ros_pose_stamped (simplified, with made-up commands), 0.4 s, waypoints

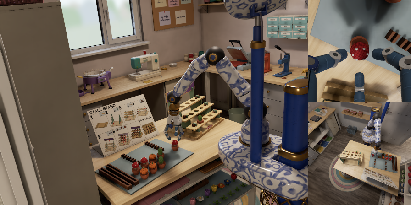R 438 241 898, 8 1 -100, 98 16 8, 46, tips 0 -31 147, 27 15 146, -27 15 147. Base. Camera -786 1147 1661, 79 -51 -33, -57 -82 -10
pose: {position: {x: 0.4384, y: 0.2408, z: 0.8978}, orientation: {x: 0.647, y: 0.762, z: 0.029, w: 0.026}}
gripper: {position: 0.0464}
thumb: {thumb_x: 0.0000, thumb_y: -0.0311, thumb_z: 0.1466}
index: {index_x: 0.0274, index_y: 0.0155, index_z: 0.1465}
middle: {middle_x: -0.0271, middle_y: 0.0153, middle_z: 0.1467}
base: {forward: 0.0000, left: 0.0000, turn_left: 0.000}

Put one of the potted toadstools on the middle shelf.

pose: {position: {x: 0.4407, y: 0.2431, z: 0.8706}, orientation: {x: 0.650, y: 0.759, z: 0.032, w: 0.024}}
gripper: {position: 0.0387}
thumb: {thumb_x: 0.0000, thumb_y: -0.0261, thumb_z: 0.1466}
index: {index_x: 0.0234, index_y: 0.0135, index_z: 0.1465}
middle: {middle_x: -0.0221, middle_y: 0.0133, middle_z: 0.1467}
